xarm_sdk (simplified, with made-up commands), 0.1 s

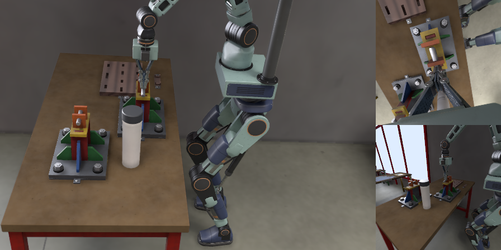R 428 155 955, 0 -2 -100, -100 -1 0, 0. Base. Camera 456 1716 1839, -12 -82 -56, -99 8 10
arm.set_servo_cartesian([428.5, 155.1, 954.6, -179.9, -1.3, -89.4])
arm.set_gripper_position(0)
base.move(0.0, 0.0, 0.0)

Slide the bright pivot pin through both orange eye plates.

arm.set_servo_cartesian([428.1, 153.8, 952.6, -180.2, -1.5, -89.4])
arm.set_gripper_position(2)
base.move(-0.1, 0.0, 0.0)
